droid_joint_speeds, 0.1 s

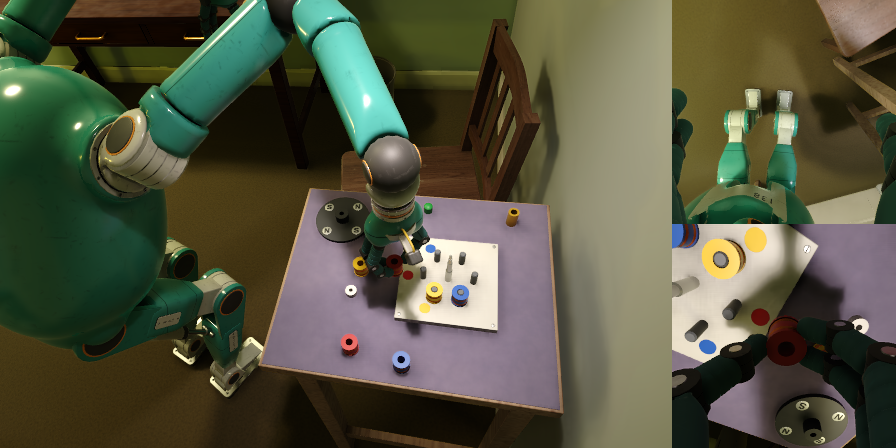R joints 144 49 103 110 67 71 -92, 221 -609 83, -1 1 -100, -85 52 1, 18, tips 0 -18 145, 12 17 146, -12 17 147. L joints 143 33 -75 87 -66 96 -3, 433 -77 208, 0 0 -100, 0 -100 0, 126, tips 0 75 145, 12 -74 147, -12 -74 147. Torso joints 337. Base. Camera -117 -849 768, 41 43 -80, 59 -79 -13

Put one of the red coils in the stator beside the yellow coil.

[-0.12, 0.17, 0.13, -0.50, 0.01, 0.14, 0.44, 0.97, 0.000, 0.000, 0.000, 0.000, 0.000, 0.000, 0.000, 0.000, 0.000, 0.00, 0.00, 0.00, 0.00, 0.00, 0.00, 0.00, 0.00, 0.000, 0.000, 0.000, 0.000, 0.000, 0.000, 0.000, 0.000, 0.000, 0.000, 0.000, 0.000, 0.00]
